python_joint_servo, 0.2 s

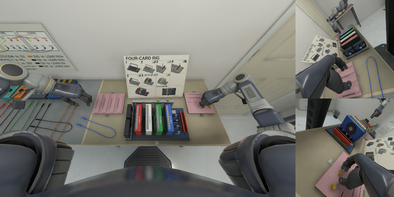R joints 67 64 -80 55 97 -97 -112, 431 -400 47, 0 0 -100, -17 98 0, 24, tips 15 27 125, 24 66 126, 6 66 125, -10 41 66, -22 39 59. L joints 92 93 -93 100 128 -76 -77, 351 332 208, 0 0 -100, -18 98 0, 39, tips 15 -20 124, 23 -73 125, 7 -74 125, -10 -40 66, -21 -39 59. Torso joints 618. Base. Head 0 57. Camera 102 0 645, 54 0 -84, 0 -100 0
right.servo_j([1.169, 1.114, -1.398, 0.969, 1.696, -1.693, -1.960])
right.gripper.move(0.024)
right.move_thumb(0.015, 0.027, 0.125)
right.move_index(0.024, 0.066, 0.126)
right.move_middle(0.006, 0.066, 0.125)
right.move_ring(-0.010, 0.041, 0.066)
right.move_little(-0.022, 0.039, 0.059)
left.servo_j([1.607, 1.618, -1.617, 1.751, 2.235, -1.334, -1.348])
left.gripper.move(0.039)
left.move_thumb(0.015, -0.020, 0.124)
left.move_index(0.023, -0.073, 0.125)
left.move_middle(0.007, -0.074, 0.125)
left.move_ring(-0.010, -0.040, 0.066)
left.move_little(-0.021, -0.039, 0.059)
torso.move(0.618)
base.move(0.000, 0.000, 0.000)
head.move(-0.001, 0.999)

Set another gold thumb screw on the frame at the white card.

right.servo_j([1.162, 1.104, -1.423, 0.939, 1.700, -1.666, -1.987])
right.move_little(-0.021, 0.039, 0.059)
left.servo_j([1.607, 1.617, -1.618, 1.751, 2.234, -1.334, -1.349])
left.move_middle(0.007, -0.073, 0.125)
left.move_little(-0.021, -0.039, 0.060)
head.move(-0.003, 0.998)
